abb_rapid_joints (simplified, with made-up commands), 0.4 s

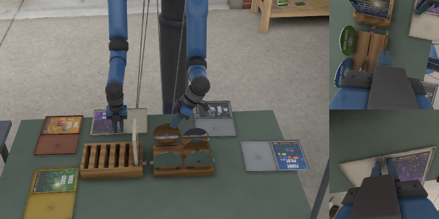R joints -28 27 63 0 -90 -1, 536 30 20, 1 0 -100, 49 -87 0, 22. L joints 27 15 100 31 -108 -76, 533 321 154, 29 -41 -87, -86 -50 -5, 0. Torso joints 703. Base. Camera 1715 928 1303, -68 -37 -63, -46 89 -2
T_ROB_R: MoveAbsJ [-28.4,26.9,63.3,-0.3,-89.6,-0.8], v10, fine, tool0;
T_ROB_R: g_MoveTo 21.9;
T_ROB_L: MoveAbsJ [26.9,15.3,99.8,31.4,-107.5,-75.9], v10, fine, tool0;
T_ROB_L: g_MoveTo 0.0;
Set_torso [702.8];
Set_base [0.0,0.0,0.0];

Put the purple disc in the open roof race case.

T_ROB_R: MoveAbsJ [-31.0,18.3,79.9,-3.6,-85.3,7.0], v200, fine, tool0;
T_ROB_L: MoveAbsJ [25.7,9.5,109.5,34.2,-104.5,-62.6], v100, fine, tool0;
